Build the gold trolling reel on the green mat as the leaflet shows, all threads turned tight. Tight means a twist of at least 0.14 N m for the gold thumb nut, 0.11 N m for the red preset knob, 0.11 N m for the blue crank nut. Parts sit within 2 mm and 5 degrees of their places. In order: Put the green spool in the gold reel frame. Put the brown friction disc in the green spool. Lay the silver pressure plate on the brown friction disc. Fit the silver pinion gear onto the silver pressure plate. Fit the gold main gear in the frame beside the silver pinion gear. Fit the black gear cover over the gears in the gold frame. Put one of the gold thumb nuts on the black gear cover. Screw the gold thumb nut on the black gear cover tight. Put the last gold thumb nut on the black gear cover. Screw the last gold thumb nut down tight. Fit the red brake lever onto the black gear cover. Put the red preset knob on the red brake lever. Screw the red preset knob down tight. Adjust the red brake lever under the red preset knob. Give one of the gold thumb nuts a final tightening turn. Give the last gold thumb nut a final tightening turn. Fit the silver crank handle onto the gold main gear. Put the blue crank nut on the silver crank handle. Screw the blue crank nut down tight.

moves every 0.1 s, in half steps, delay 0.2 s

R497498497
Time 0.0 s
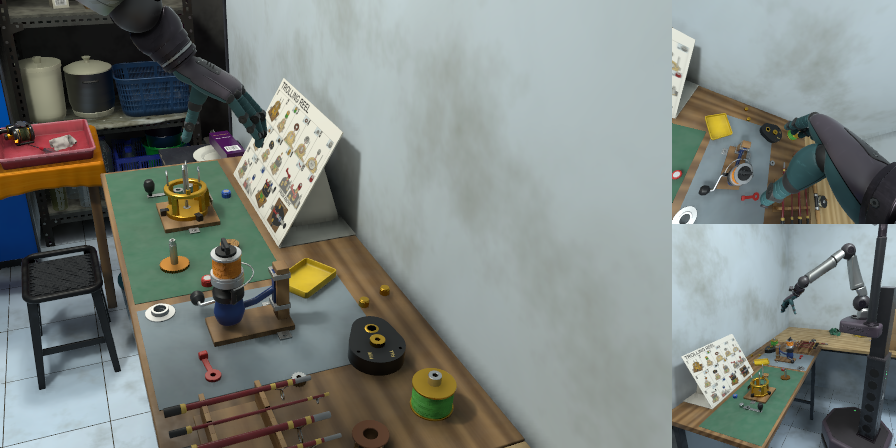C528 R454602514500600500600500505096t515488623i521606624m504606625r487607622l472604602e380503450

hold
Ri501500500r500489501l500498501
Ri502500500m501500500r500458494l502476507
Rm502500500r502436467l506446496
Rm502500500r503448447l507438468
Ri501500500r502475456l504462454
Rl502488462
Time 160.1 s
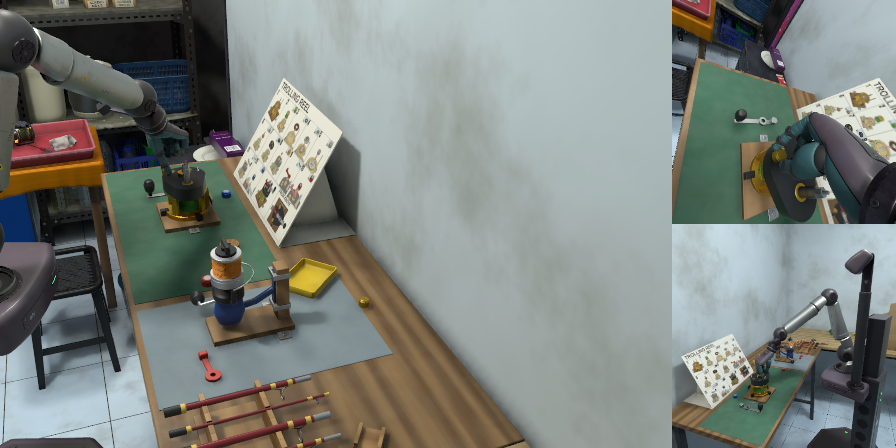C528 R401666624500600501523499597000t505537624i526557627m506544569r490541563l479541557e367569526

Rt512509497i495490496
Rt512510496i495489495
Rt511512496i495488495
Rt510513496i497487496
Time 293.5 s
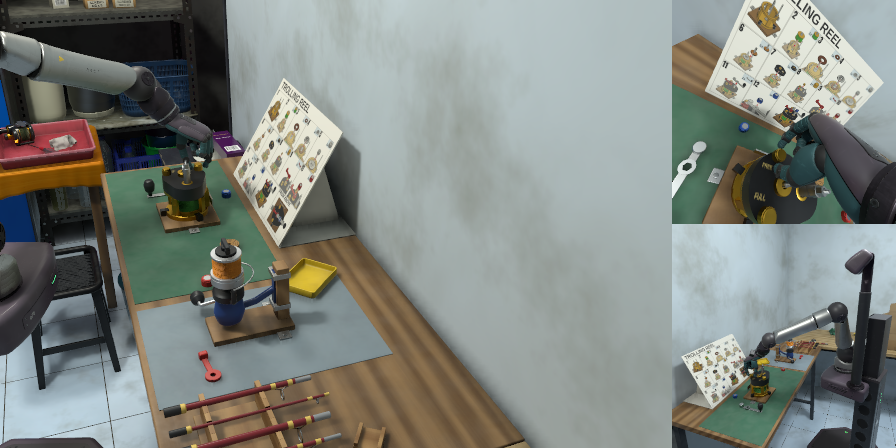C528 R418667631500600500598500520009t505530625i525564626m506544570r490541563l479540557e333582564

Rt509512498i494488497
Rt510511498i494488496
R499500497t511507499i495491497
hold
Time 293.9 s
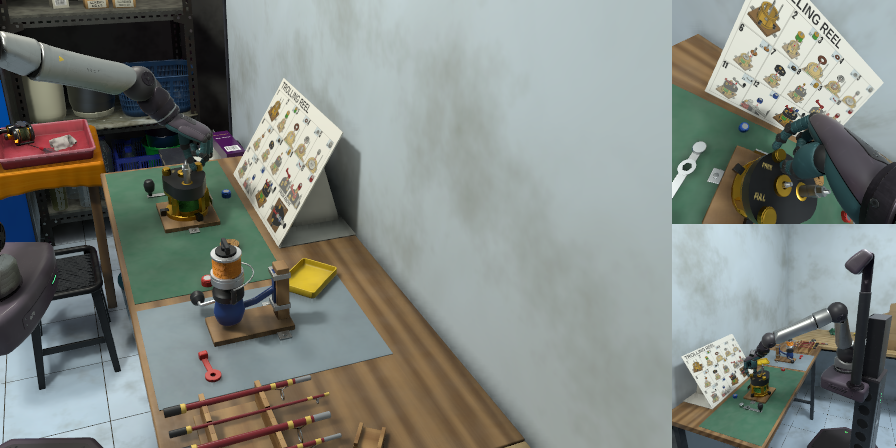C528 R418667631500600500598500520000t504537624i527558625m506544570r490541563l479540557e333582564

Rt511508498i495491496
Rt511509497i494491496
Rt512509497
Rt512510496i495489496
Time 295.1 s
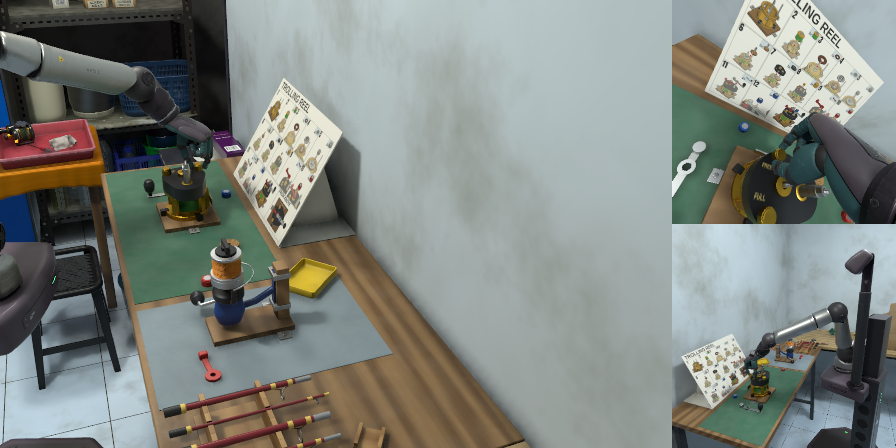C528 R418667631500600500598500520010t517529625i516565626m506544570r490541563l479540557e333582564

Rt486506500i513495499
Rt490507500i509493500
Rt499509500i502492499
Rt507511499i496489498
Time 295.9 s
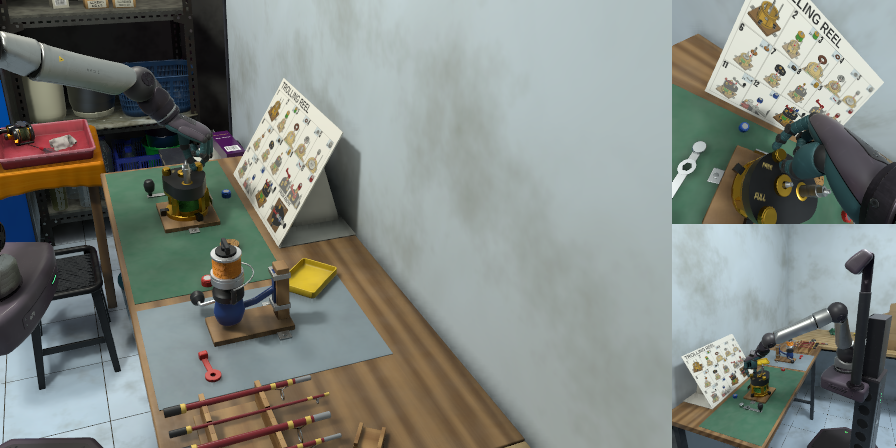C528 R418667631500600500598500520000t505537624i528557625m506544570r490541563l479540557e333582564

Rt511508498i495491496
Rt511509497i495490496
Rt511510496i495489495
Rt511511496i495488496
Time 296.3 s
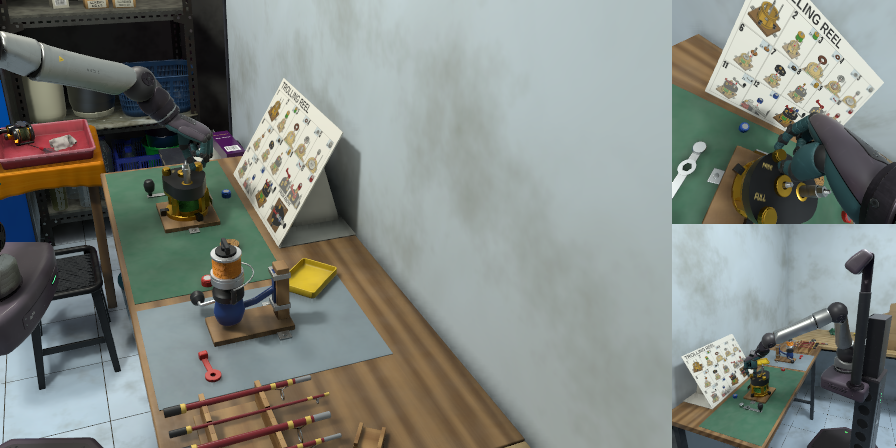C528 R418667631500600500598500520002t507535625i523560626m506544570r490541563l479540557e333582564

hold
Rt508513496i499487496
Rt503499500i499501500
Rt502496499i499504499
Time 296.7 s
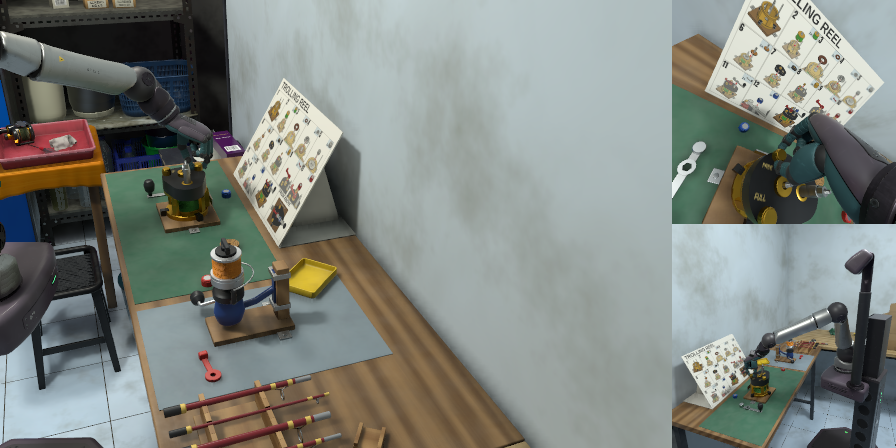C528 R418667631500600500598500520006t514532625i516562626m506544570r490541563l479540557e333582564

hold
Rt496497500i503503500
Rt490500500i509500500
Rt486504500i513496500
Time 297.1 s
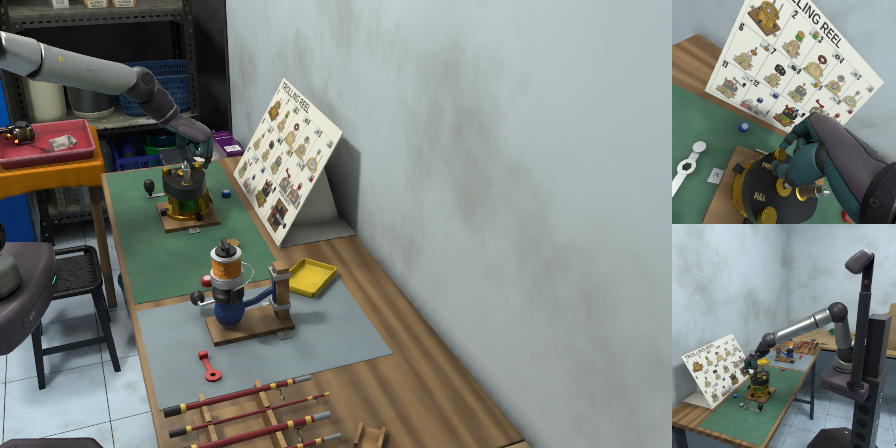C528 R418667631500600500598500520011t517529624i515565625m506544570r490541563l479540557e333582564

Rt487507500i511493500
Rt495508500i505492499
Rt504510499i498490498
Rt510513498i494488496
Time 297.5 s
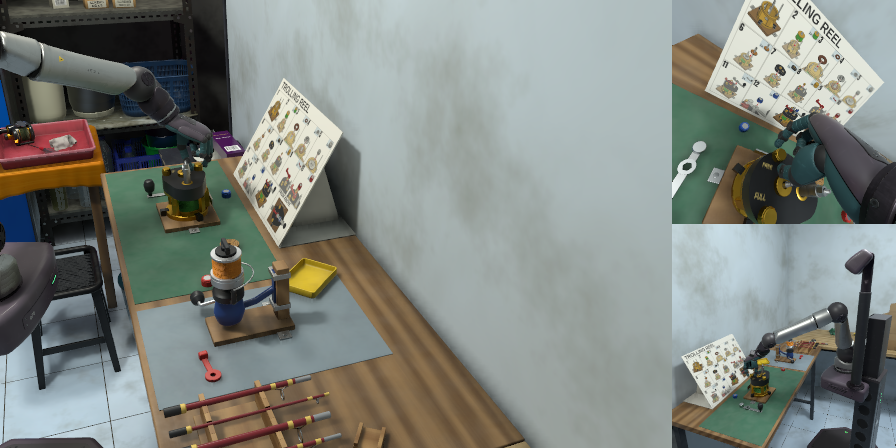C528 R418667631500600500598500520005t502532624i529561625m506544570r490541563l479540557e333582564

Rt511508499i494490497
hold
Rt510507499i495491497
Rt510508498i495491496
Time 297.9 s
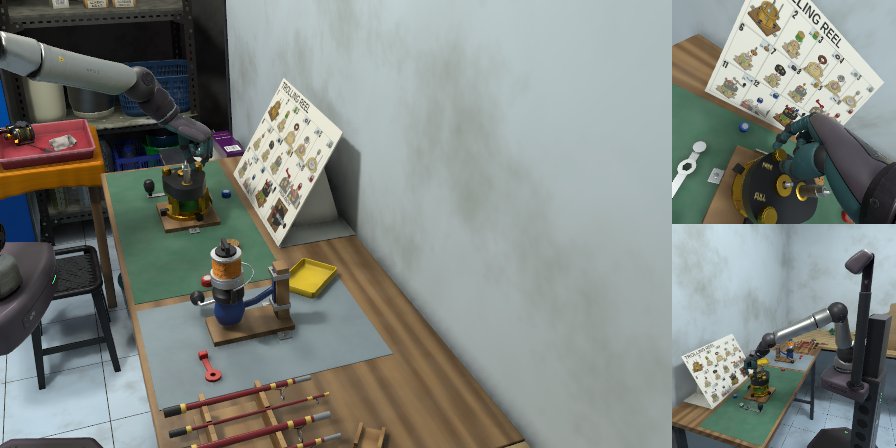C528 R418667631500600500598500520000t505537624i527558625m506544570r490541563l479540557e333582564

Rt511508497i494490496
Rt511510497i494490496
Rt512511496
Ri496488496
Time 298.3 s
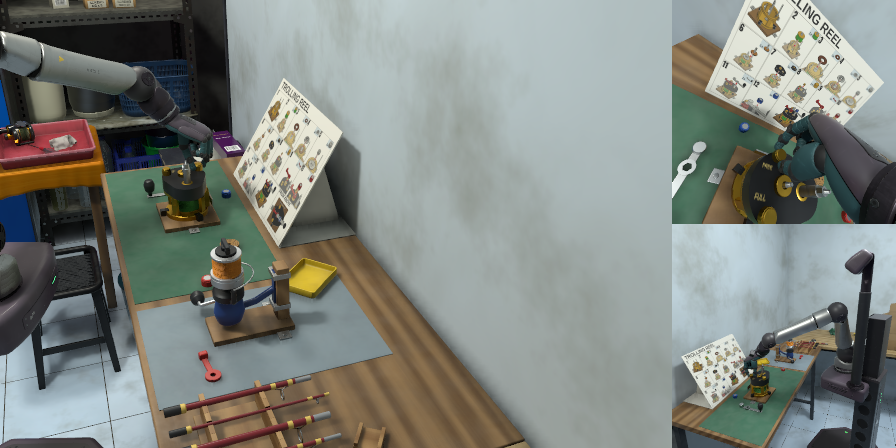C528 R418667631500600500598500520003t508534624i522560626m506544570r490541563l479540557e333582564

Rt509513496
Rt505500500i498500500
Rt503497499i499502499
Rt502496499i500504499
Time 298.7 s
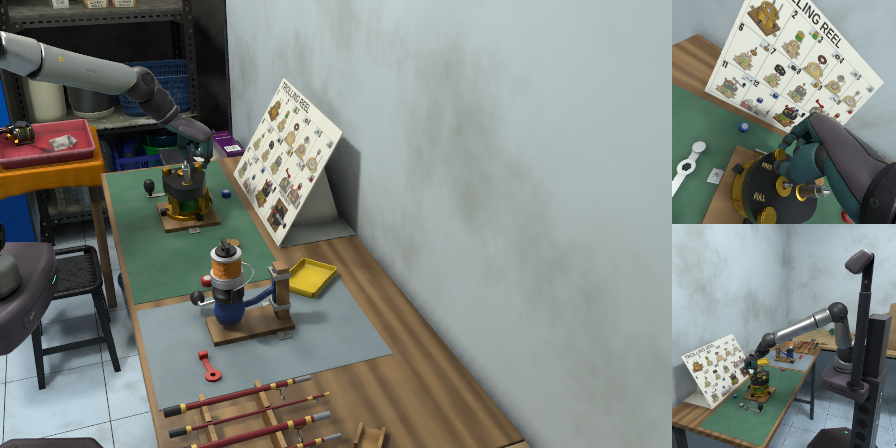C528 R418667631500600500598500520006t514532625i515562626m506544570r490541563l479540557e333582564

Rt499497499i501503499
Rt493499500i507501500
Rt487503500i511497500
Rt486506500i513494500
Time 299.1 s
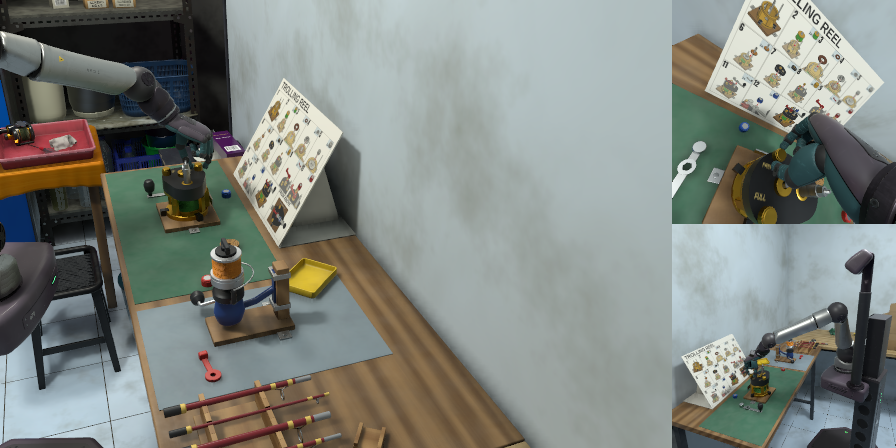C528 R418667631500600500598500520012t516528624i516566625m506544570r490541563l479540557e333582564

Rt492507500i508493500
Rt500509500i500491499
Rt508512499i495488497
Rt510512498i493487496
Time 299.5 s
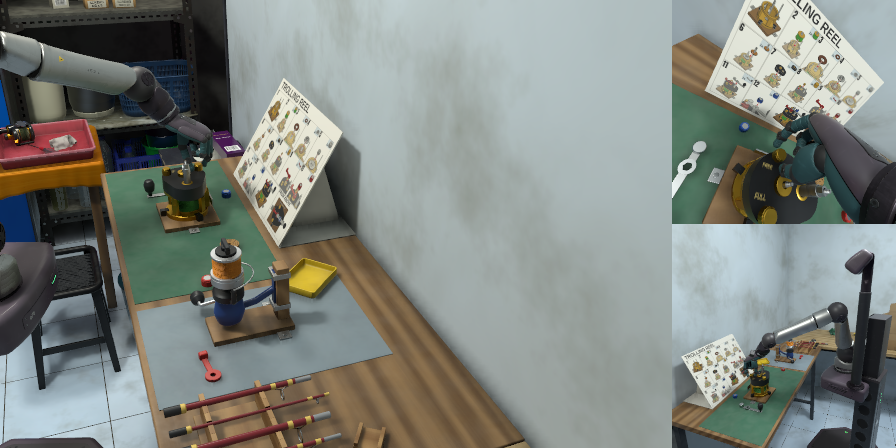C528 R418667631500600500598500520003t502534624i530560625m506544570r490541563l479540557e333582564

Rt511507499i495491497
Ri495491497
Rt511508498i495491496
Rt511509497i495491496
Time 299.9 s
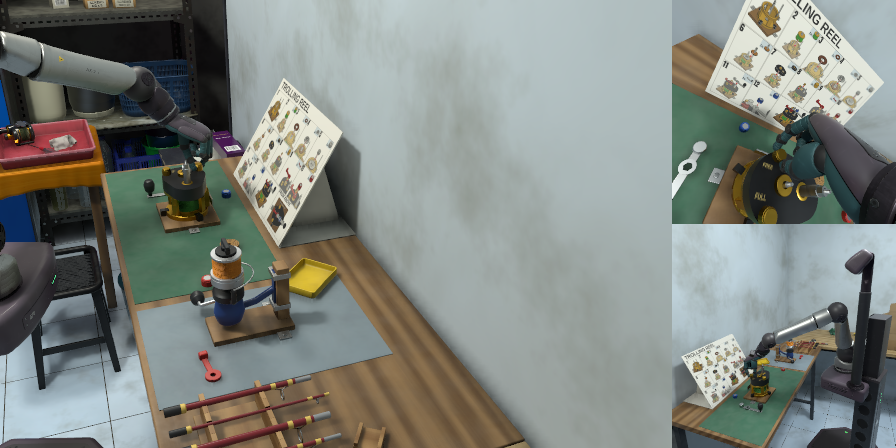C528 R418667631500600500598500520000t505536625i526558625m506544570r490541563l479540557e333582564

Ri494490495
Rt510511496
Rt509512496i496488496
Ri498488496
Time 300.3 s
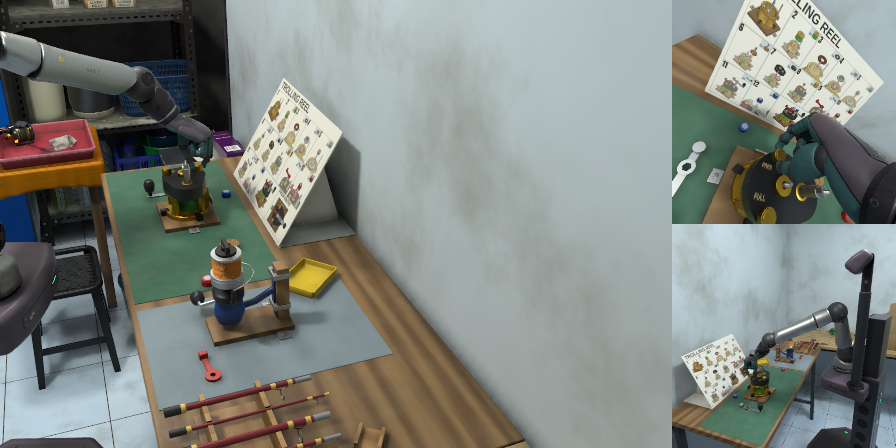C528 R418667631500600500598500520004t511533625i521561626m506544570r490541563l479540557e333582564

Rt507513496
Rt502498500i498501500
Rt501495500i498504500
Ri499504500
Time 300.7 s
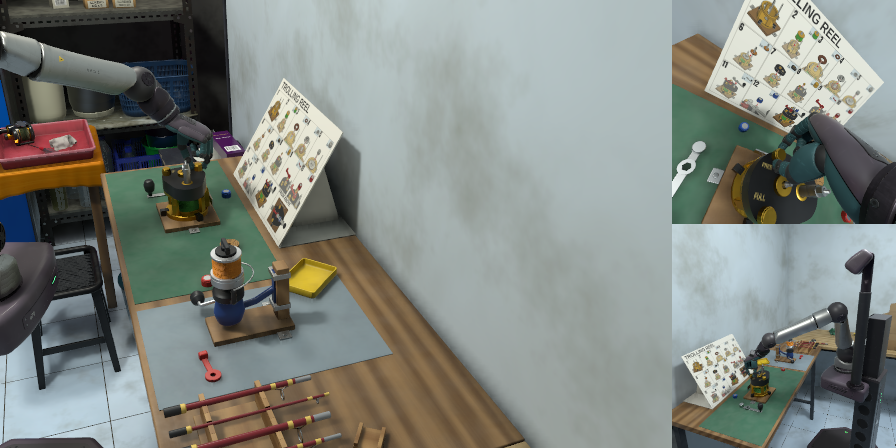C528 R418667631500600500598500520005t516533625i516562625m506544570r490541563l479540557e333582564

Rt495497499i504502499
Rt489501500i510499500
Rt485505500i513495500
Rt489507500i510494500
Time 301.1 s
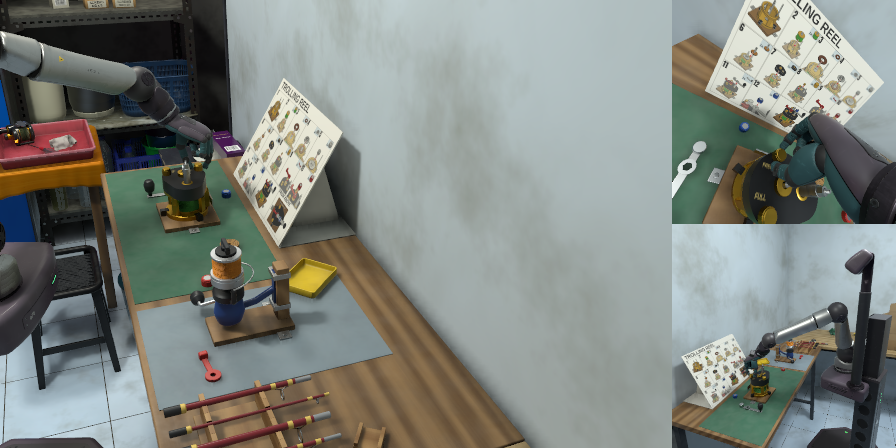C528 R418667631500600500598500520012t514528624i518565625m506544570r490541563l479540557e333582564

Rt497509499i504492499
Rt505511499i497490498
Rt510512498i494487496
Rt510507499i494491497
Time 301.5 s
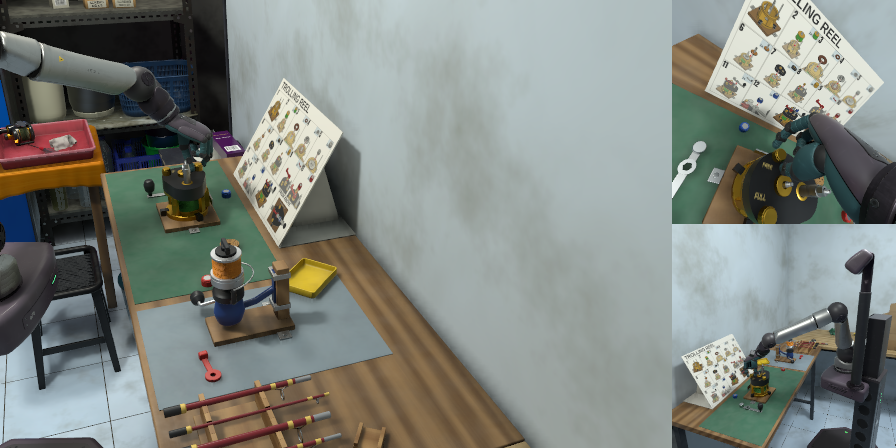C528 R418667631500600500598500520000t502536624i529558625m506544570r490541563l479540557e333582564

Rt510506499
Ri495492497
Rt510508498i495491496
Rt511509497i495491496
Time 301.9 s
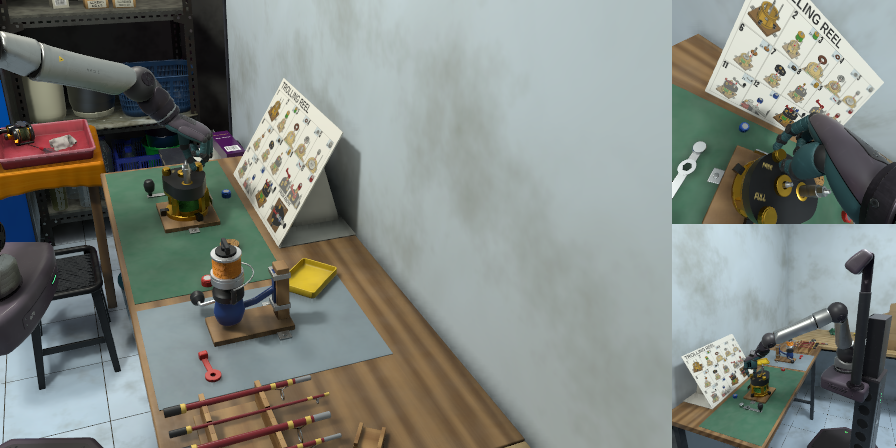C528 R418667631500600500598500520000t506536624i526558625m506544570r490541563l479540557e333582564

Rt511510496i494490495
Rt511511496i495489496
Rt510512496i496488496
hold
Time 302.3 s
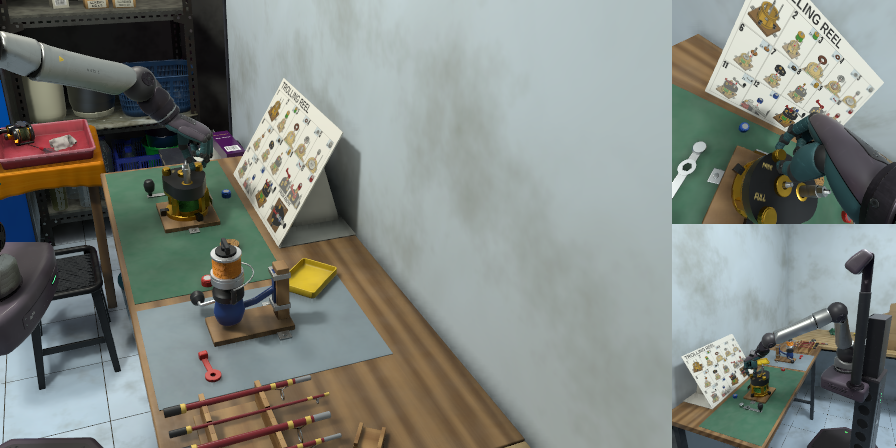C528 R418667631500600500598500520004t510533625i520561625m506544570r490541563l479540557e333582564

Rt503499500i499500500
Rt502496500i500503500
Rt501495499i500504499
Rt497497499i502503499
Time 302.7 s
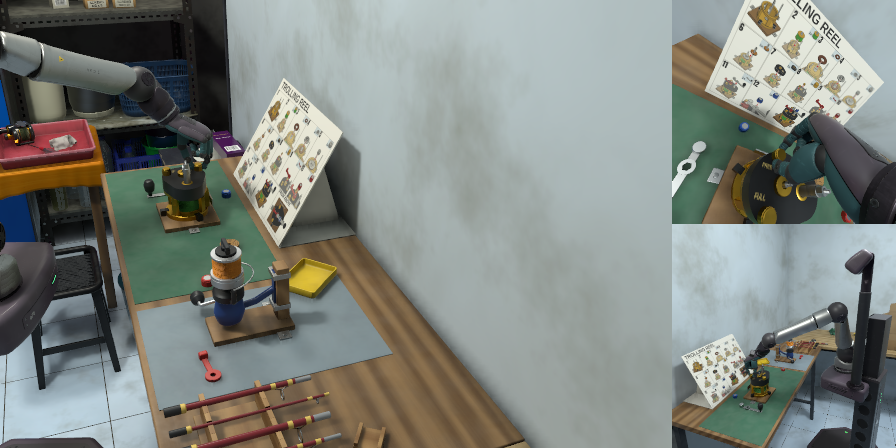C528 R418667631500600500598500520007t516531625i515563626m506544570r490541563l479540557e333582564

Rt491500500i507500500
Rt486504500i512497500
Rt487507500i512494500
Rt493508500i506493500
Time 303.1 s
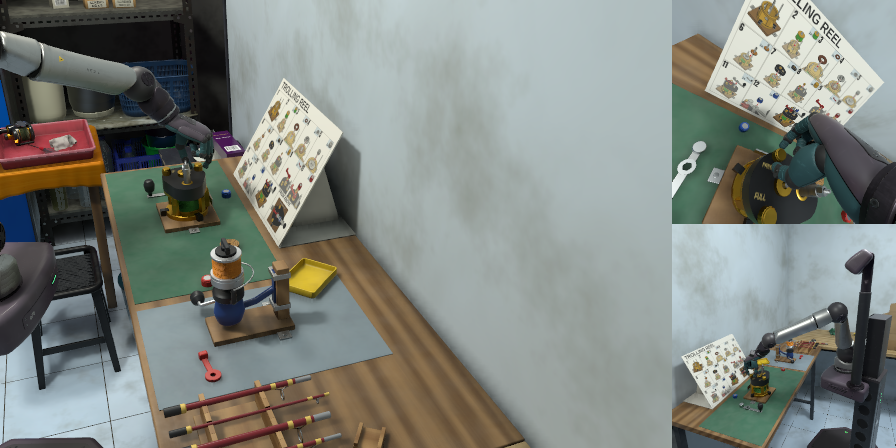C528 R418667631500600500598500520011t511528624i520566625m506544570r490541563l479540557e333582564

Rt502510500i499490499
Rt509512499i495488497
Rt510511498i494487496
Rt511507499i495491497
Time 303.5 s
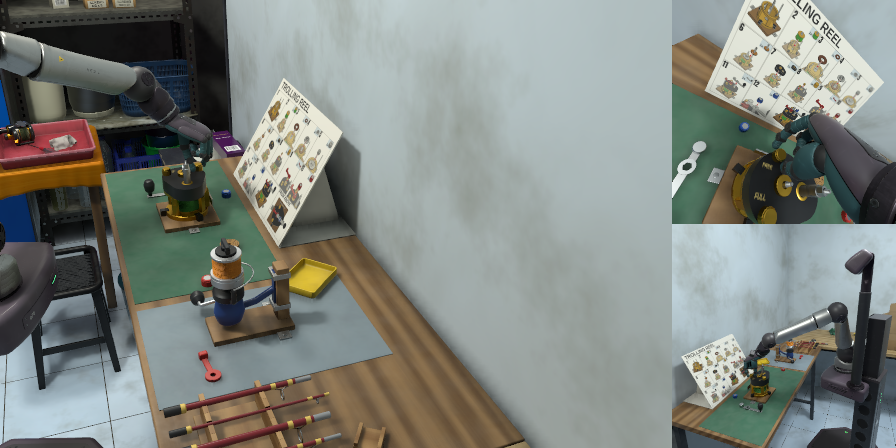C528 R418667631500600500598500520000t503537625i528558625m506544570r490541563l479540557e333582564

Ri495491496
Rt511507498i494491496
Rt511508497
Rt512509496i494490495
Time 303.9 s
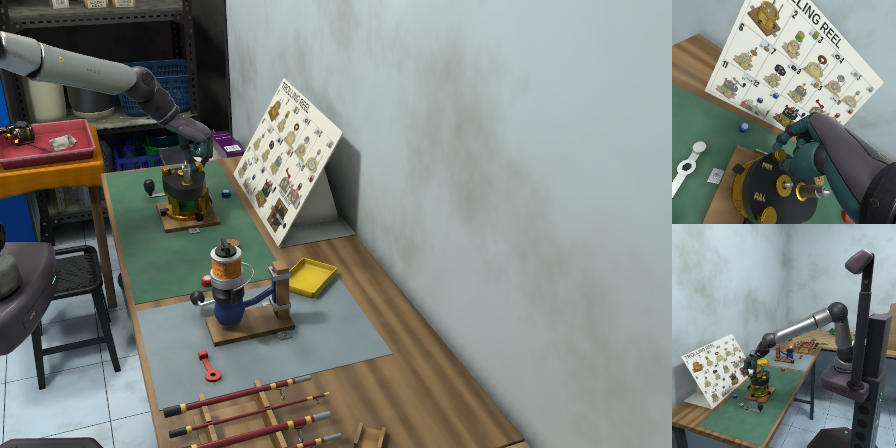C528 R418667631500600500598500520000t505537625i526558626m506544570r490541563l479540557e333582564

Rt512510496i495489495
Rt511512496i495488496
R499498497t509513496
Ri500487496
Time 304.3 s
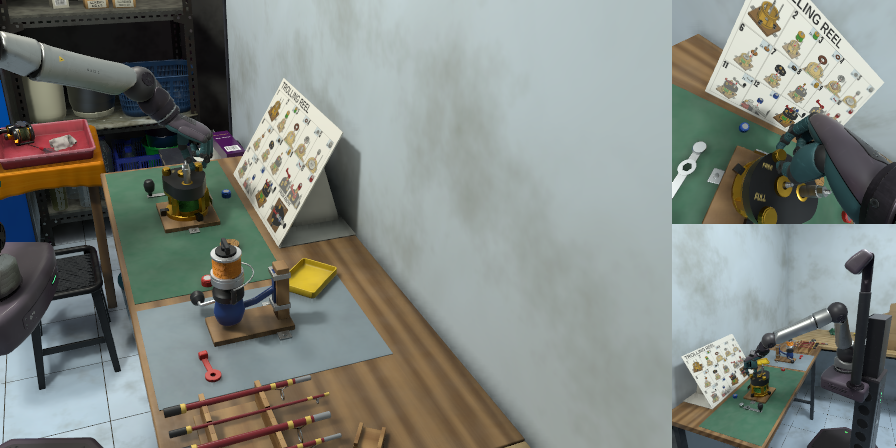C528 R418667631500600500598500520005t511533624i519561625m506544570r490541563l479540557e333582564

Rt502498500i499502500
Rt502495500i500504500
Rt500496499i500504499
Rt494498499i505502499
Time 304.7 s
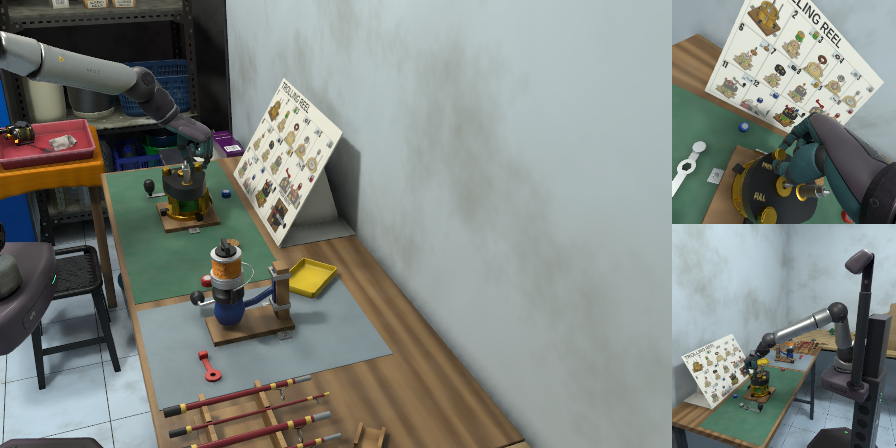C528 R418667631500600500598500520007t516531625i515563626m506544570r490541563l479540557e333582564

Rt488502500i510498500
Rt486506500i513495500
Rt490507500i509493500
Rt498509500i502492499
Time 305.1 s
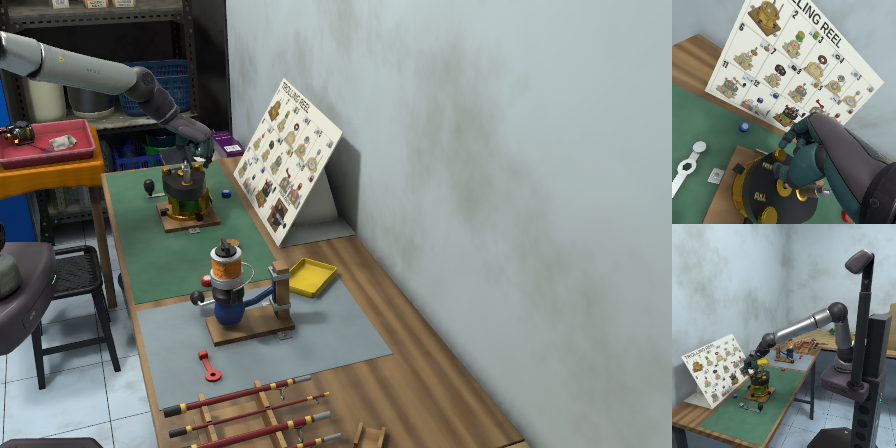C528 R418667631500600500598500520010t508529624i523565625m506544570r490541563l479540557e333582564

Rt506511499i496489497
Rt510512498i494487496
Rt511507499i495491497
Ri495491497
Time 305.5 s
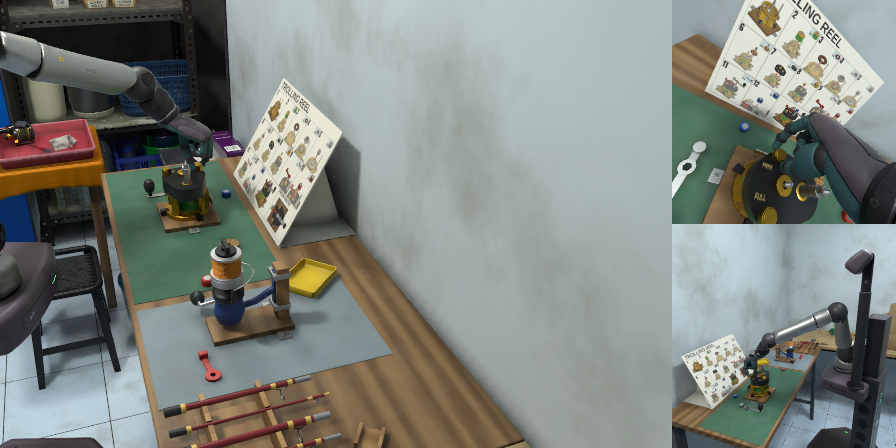C528 R418667631500600500598500520000t503537624i528557625m506544570r490541563l479540557e333582564

Rt511507498
Ri495491496
Rt511509497i494491496
Rt512510497i494490496
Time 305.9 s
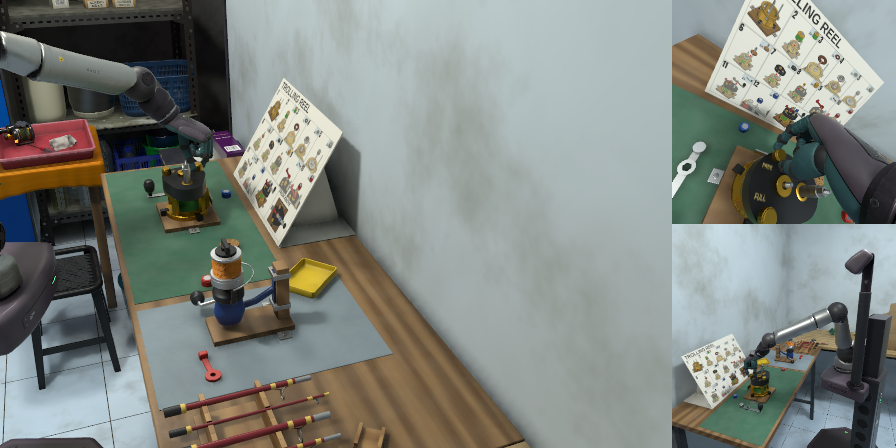C528 R418667631500600500598500520000t506536624i525558625m506544570r490541563l479540557e333582564

Rt512511496i495489496
Ri497488496
hold
Rt503499500i498501500
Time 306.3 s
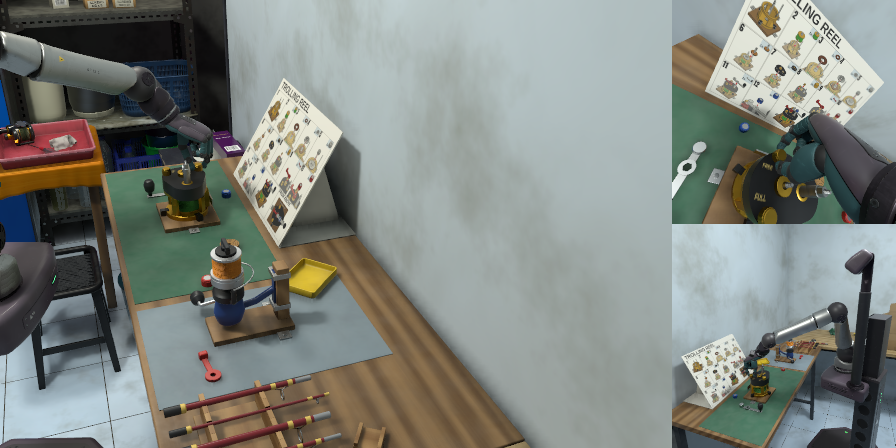C528 R418667631500600500598500520005t513532625i518562626m506544570r490541563l479540557e333582564

Rt502496500i499504500
Rt501496500i499504500
Rt496497499i503503499
Rt490500500i509500500
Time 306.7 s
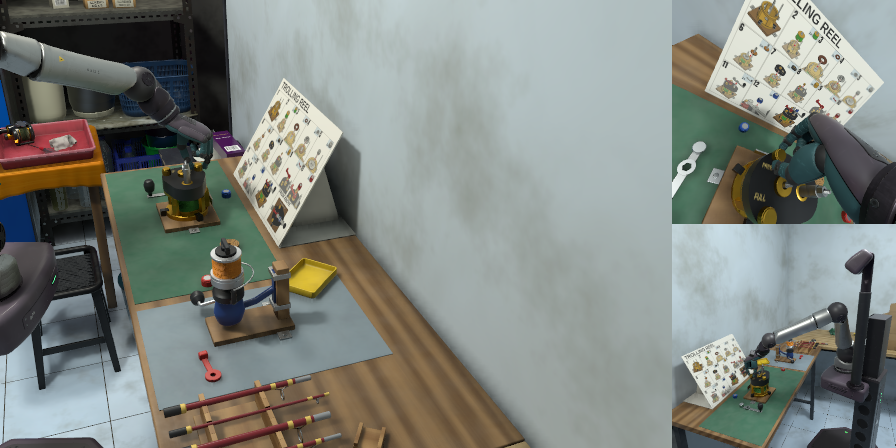C528 R418667631500600500598500520009t516530625i515564626m506544570r490541563l479540557e333582564

Rt486504500i513496500
Rt488507500i512494500
Rt495509500i505492499
Rt504511499i498490498
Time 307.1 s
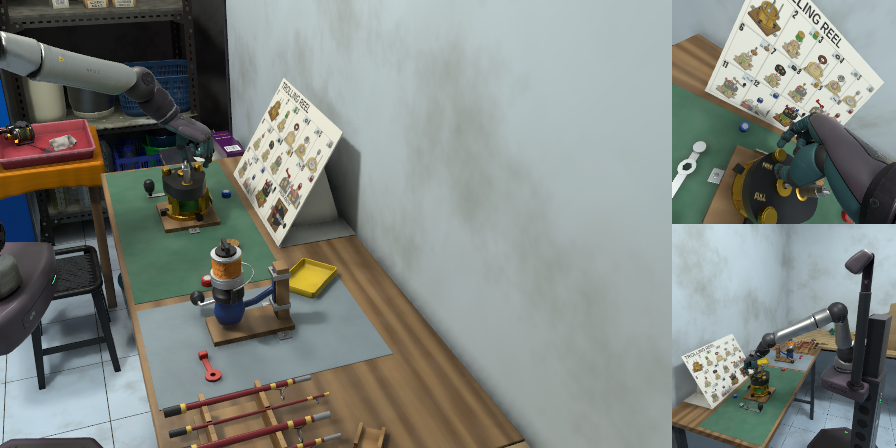C528 R418667631500600500598500520009t505530625i526564626m506544570r490541563l479540557e333582564

Rt509512498i493487496
Rt511508499i494490497
hold
Rt510507499i495491497
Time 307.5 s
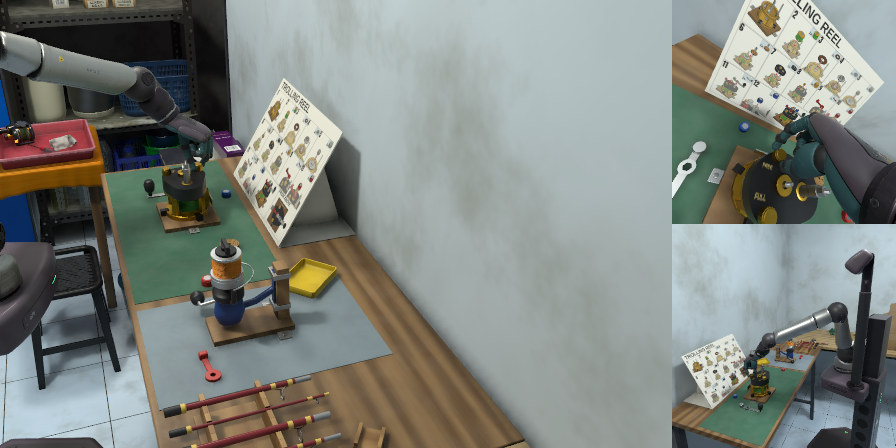C528 R418667631500600500598500520000t504537624i527557625m506544570r490541563l479540557e333582564

R499500497t511508497i495491496
Ri494491496
Rt512510496i495490495
Rt512511496i495489495
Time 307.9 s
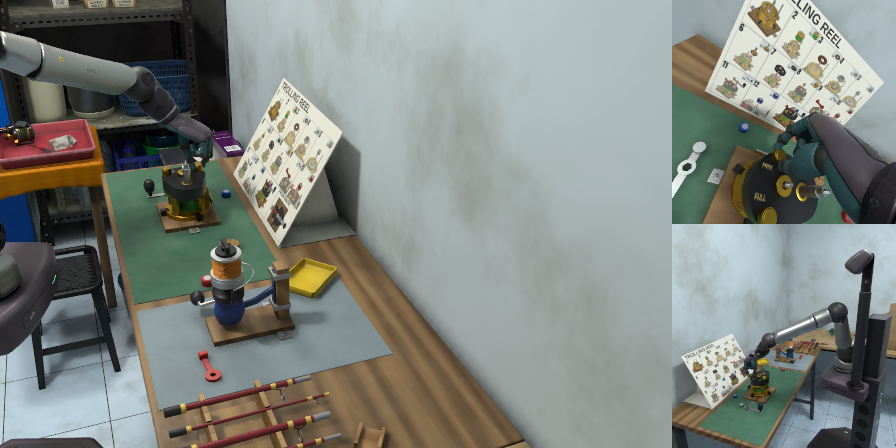C528 R418667631500600500598500520001t506535624i524559626m506544570r490541563l479540557e333582564

Ri496488496
Rt509513496
Rt504500500i497500500
Rt503497500i499502500
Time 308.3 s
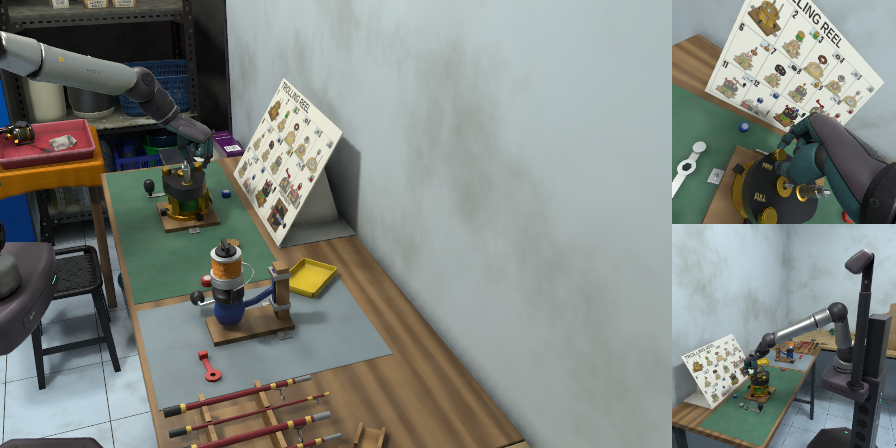C528 R418667631500600500598500520005t513532624i517562625m506544570r490541563l479540557e333582564

Rt502495500i499504500
Rt499496499i501503499
Rt492499500i506501500
Rt487503500i511498500
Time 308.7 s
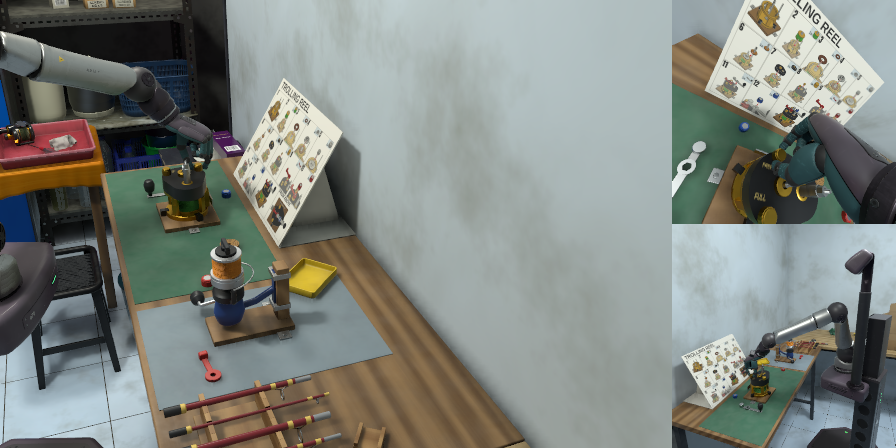C528 R418667631500600500598500520011t517529625i515565626m506544570r490541563l479540557e333582564

Rt486507500i513494500
Rt492508500i508493500
Rt500509499i501491498
Rt508512499i495488497
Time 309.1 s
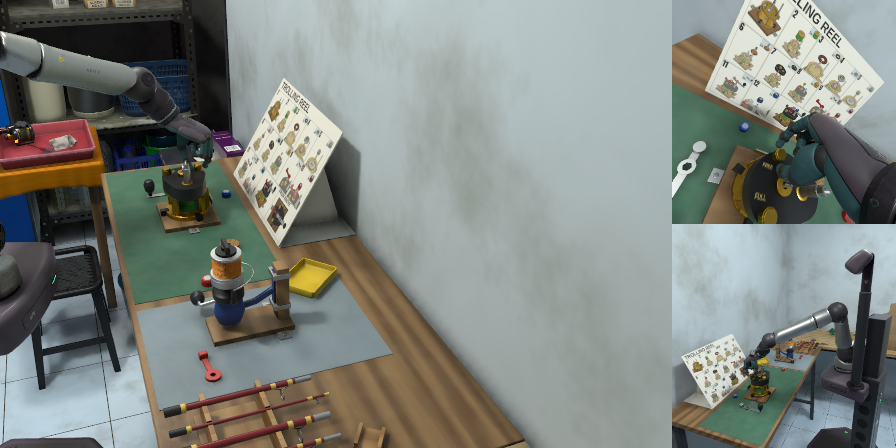C528 R418667631500600500598500520006t503532624i528562626m506544570r490541563l479540557e333582564

Rt510512498i493488496
Rt510507499i494491497
Rt510507499
Rt511507498i496491496
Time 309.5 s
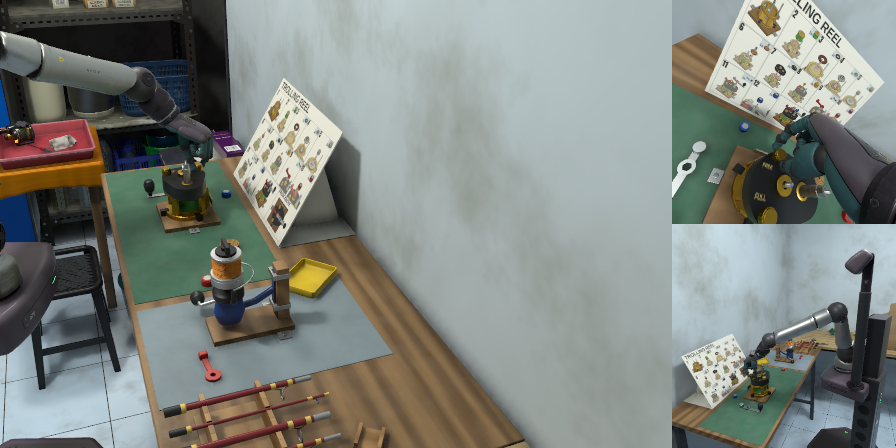C528 R418667631500600500598500520000t504538624i526557625m506544570r490541563l479540557e333582564

Rt511508497i495491496
Rt512509497i495490496
Rt512510497i495489496
Rt511512496i496488496
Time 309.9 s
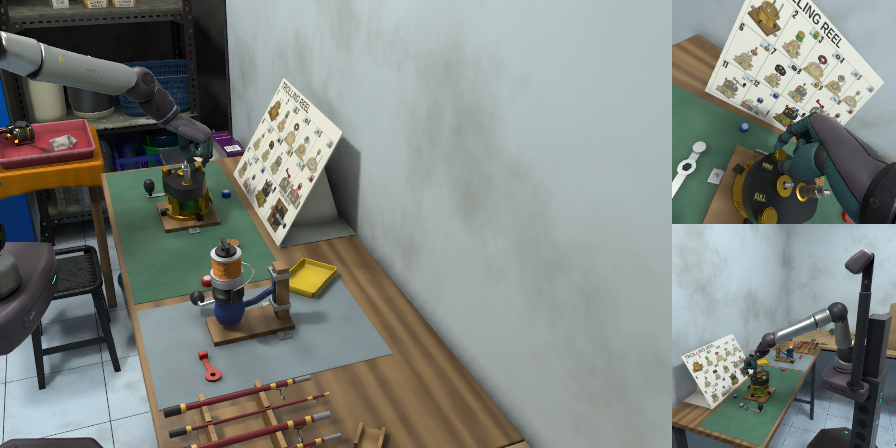C528 R418667631500600500598500520002t507535624i523560626m506544570r490541563l479540557e333582564

Rt510513496
hold
Rt503499499i498501499
Rt502496499i498504499
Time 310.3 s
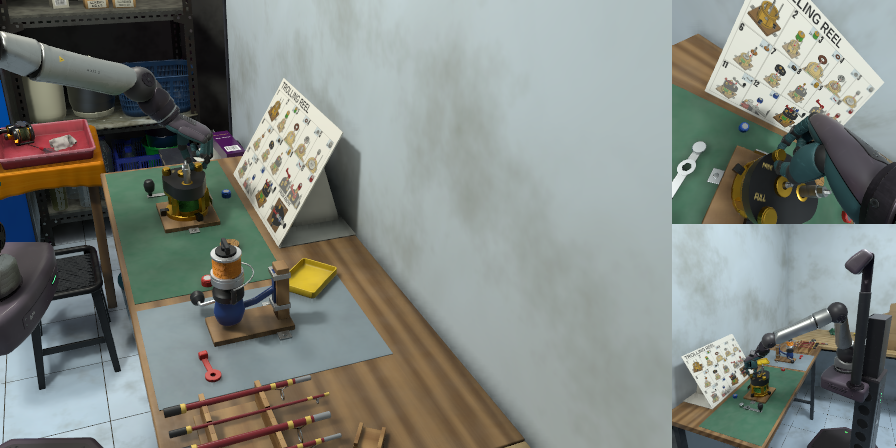C528 R418667631500600500598500520006t514532625i517562626m506544570r490541563l479540557e333582564

Rt501496499i499504499
Rt495497500i504502500
Rt489501500i510499500
Rt486505500i513495500
